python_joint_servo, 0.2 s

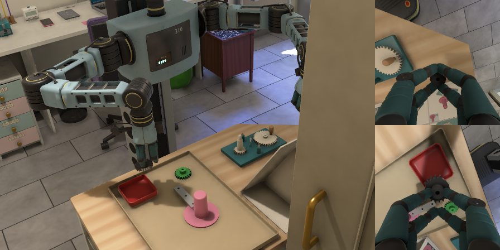R joints 96 77 -90 115 -86 94 74, 420 -333 121, 0 1 -100, -80 59 0, 14, tips 19 -15 131, 19 16 132, -19 6 128, -19 -5 128. L joints 93 34 -92 73 -88 90 100, 572 203 102, 0 0 -100, 47 88 0, 0, tips 19 3 130, 19 -4 129, -19 -7 131, -19 6 131. Torso joints 661. Base. Camera 1233 -799 862, -66 50 -56, 64 77 -7
right.servo_j([1.672, 1.345, -1.578, 1.999, -1.508, 1.634, 1.291])
right.gripper.move(0.014)
right.move_thumb(0.019, -0.015, 0.131)
right.move_index(0.019, 0.016, 0.132)
right.move_middle(-0.019, 0.006, 0.128)
right.move_ring(-0.019, -0.005, 0.128)
left.servo_j([1.622, 0.601, -1.605, 1.266, -1.533, 1.577, 1.740])
left.gripper.move(0.000)
left.move_thumb(0.019, 0.003, 0.130)
left.move_index(0.019, -0.004, 0.129)
left.move_middle(-0.019, -0.007, 0.131)
left.move_ring(-0.019, 0.006, 0.131)
torso.move(0.661)
base.move(0.000, 0.000, 0.000)

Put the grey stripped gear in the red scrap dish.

right.servo_j([1.604, 1.437, -1.612, 1.988, -1.570, 1.561, 1.187])
right.gripper.move(0.000)
right.move_thumb(0.019, 0.002, 0.124)
right.move_index(0.019, -0.011, 0.119)
right.move_middle(-0.019, -0.009, 0.120)
right.move_ring(-0.019, 0.009, 0.120)
left.servo_j([1.621, 0.600, -1.606, 1.262, -1.533, 1.577, 1.738])
left.move_thumb(0.018, 0.001, 0.128)
left.move_index(0.019, 0.001, 0.127)
left.move_middle(-0.019, 0.001, 0.127)
left.move_ring(-0.019, -0.002, 0.127)
